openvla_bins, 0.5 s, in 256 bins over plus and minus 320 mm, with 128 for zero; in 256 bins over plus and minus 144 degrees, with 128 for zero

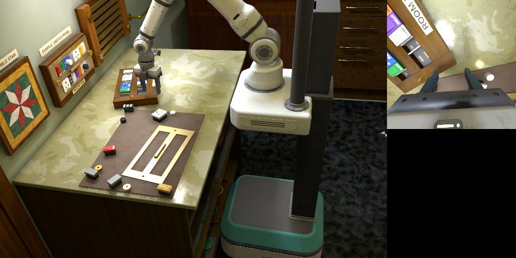R -188 -174 1678, 9 79 61, 91 18 -37, 62. Base. Camera 940, -9 -79 -60

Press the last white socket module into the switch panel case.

141 156 98 129 137 135 144 128 128 128
